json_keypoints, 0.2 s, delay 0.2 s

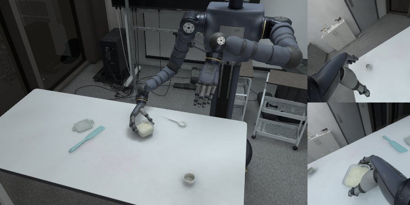R 515 -373 47, 53 63 -57, 77 -64 0, 82, tips 15 -6 124, 21 93 125, 4 89 125, -12 89 122, -27 86 109. L 596 -81 352, -1 -13 -99, -100 2 1, 96, tips 15 12 123, 21 -106 124, 4 -106 125, -13 -107 122, -28 -104 102. Camera 1486 27 964, -76 -27 -59, -30 95 -4
{"right": {"points": [452.0, -448.1, 115.4, 475.9, -339.8, 46.7, 554.2, -405.6, 46.4], "thumb": [15.4, -6.4, 124.5], "index": [20.9, 92.7, 125.1], "middle": [4.1, 89.2, 125.3], "ring": [-12.4, 88.9, 121.5], "little": [-27.2, 86.1, 109.2]}, "left": {"points": [597.1, -65.2, 471.2, 538.0, -80.0, 352.7, 654.0, -82.3, 351.9], "thumb": [15.1, 12.0, 123.1], "index": [21.1, -105.6, 124.2], "middle": [4.0, -106.2, 125.3], "ring": [-12.5, -106.9, 121.5], "little": [-28.1, -104.4, 102.2]}}

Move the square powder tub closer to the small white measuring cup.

{"right": {"points": [468.9, -373.1, 122.6, 486.5, -266.9, 53.7, 559.5, -315.4, 53.3], "thumb": [15.3, 3.7, 126.4], "index": [21.0, 86.1, 125.6], "middle": [4.1, 83.6, 125.0], "ring": [-12.4, 86.4, 121.6], "little": [-27.4, 86.6, 109.0]}, "left": {"points": [594.8, 39.5, 378.4, 530.4, -3.9, 270.0, 646.1, -12.7, 267.0]}}
